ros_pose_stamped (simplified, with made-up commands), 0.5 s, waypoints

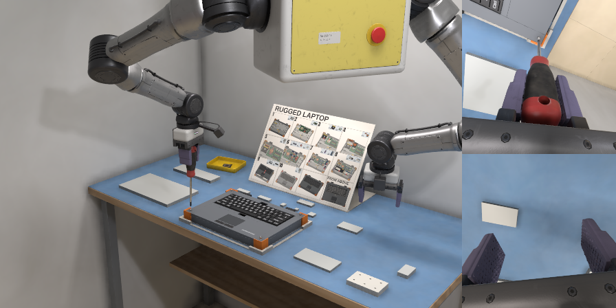R 172 -282 120, 14 -11 -98, -62 -79 0, 94. L 451 222 211, 0 0 -100, -69 72 0, 31. Base. Camera -1161 608 829, 89 -29 -34, -31 -95 -1
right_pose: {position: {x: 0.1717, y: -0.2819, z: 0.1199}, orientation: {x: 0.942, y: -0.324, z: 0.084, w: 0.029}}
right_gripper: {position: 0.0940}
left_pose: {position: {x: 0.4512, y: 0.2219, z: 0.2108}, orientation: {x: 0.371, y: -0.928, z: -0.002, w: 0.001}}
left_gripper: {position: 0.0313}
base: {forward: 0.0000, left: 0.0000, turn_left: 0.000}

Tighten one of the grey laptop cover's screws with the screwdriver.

right_pose: {position: {x: 0.1717, y: -0.2818, z: 0.1198}, orientation: {x: 0.942, y: -0.323, z: 0.083, w: 0.030}}
left_pose: {position: {x: 0.4528, y: 0.2213, z: 0.2107}, orientation: {x: 0.817, y: -0.577, z: -0.001, w: -0.001}}
left_gripper: {position: 0.0222}
base: {forward: 0.0002, left: 0.0000, turn_left: 0.000}
